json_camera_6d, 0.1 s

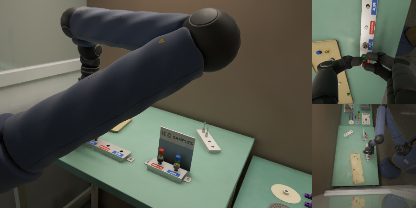R -238 62 897, -10 92 38, -50 29 -82, 5, tips 0 -15 159, 15 14 161, -15 10 159. Base. Camera 501, 9 -92 -37
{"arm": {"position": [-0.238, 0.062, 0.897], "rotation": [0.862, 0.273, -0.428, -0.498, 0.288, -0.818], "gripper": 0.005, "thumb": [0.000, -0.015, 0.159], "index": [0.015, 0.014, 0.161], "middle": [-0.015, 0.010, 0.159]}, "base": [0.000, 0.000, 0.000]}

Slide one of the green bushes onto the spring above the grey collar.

{"arm": {"position": [-0.231, 0.070, 0.892], "rotation": [0.864, 0.263, -0.429, -0.495, 0.287, -0.820], "gripper": 0.000, "thumb": [0.000, -0.013, 0.157], "index": [0.015, 0.009, 0.159], "middle": [-0.015, 0.011, 0.159]}, "base": [0.000, 0.000, -0.001]}
